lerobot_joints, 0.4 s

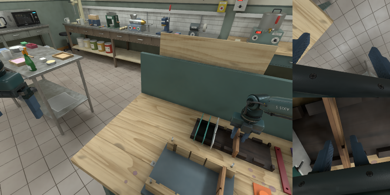R joints 85 45 -120 55 -72 62 36, 545 -429 53, -1 0 -100, -50 -87 0, 32. L joints 133 68 -125 104 -74 92 -149, 422 371 316, 1 0 -100, 0 100 0, 110. Torso joints 510. Base. Head 0 36. Camera 117 0 594, 81 0 -59, 0 -100 0
{"right_j1.pos": 85.5, "right_j2.pos": 45.5, "right_j3.pos": -119.5, "right_j4.pos": 54.9, "right_j5.pos": -72.2, "right_j6.pos": 62.0, "right_j7.pos": 35.7, "right_grip.pos": 29, "left_j1.pos": 132.9, "left_j2.pos": 68.0, "left_j3.pos": -124.7, "left_j4.pos": 103.7, "left_j5.pos": -74.4, "left_j6.pos": 91.8, "left_j7.pos": -148.6, "left_grip.pos": 100, "t1.pos": 510.3, "forward.pos": 0.0, "left.pos": 0.0, "turn_left.pos": 0.0, "pan.pos": -0.1, "tilt.pos": 36.0}

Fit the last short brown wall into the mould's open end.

{"right_j1.pos": 84.6, "right_j2.pos": 45.0, "right_j3.pos": -119.3, "right_j4.pos": 54.0, "right_j5.pos": -72.1, "right_j6.pos": 61.5, "right_j7.pos": 35.4, "right_grip.pos": 29, "left_j1.pos": 132.9, "left_j2.pos": 68.0, "left_j3.pos": -124.7, "left_j4.pos": 103.7, "left_j5.pos": -74.4, "left_j6.pos": 91.8, "left_j7.pos": -148.6, "left_grip.pos": 100, "t1.pos": 510.4, "forward.pos": 0.0, "left.pos": -0.1, "turn_left.pos": 0.0, "pan.pos": -0.1, "tilt.pos": 35.9}
